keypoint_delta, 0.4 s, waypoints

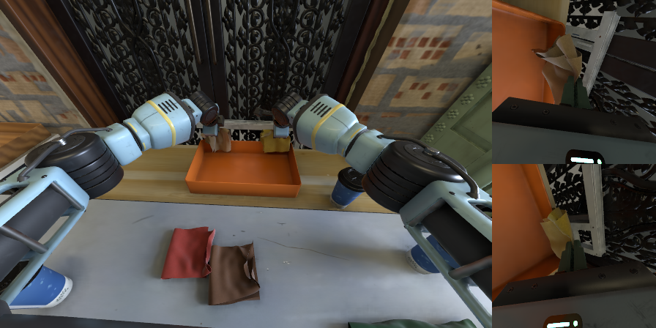R 128 384 583, 3 77 64, 4 -64 77, 3. L -124 387 599, 3 77 64, 4 -64 77, 3. Base. Head 3 45. Camera 513, 0 71 71, 100 0 0

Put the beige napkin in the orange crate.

R498500481501504492500511487 L499500481501507494501510485 B500500500
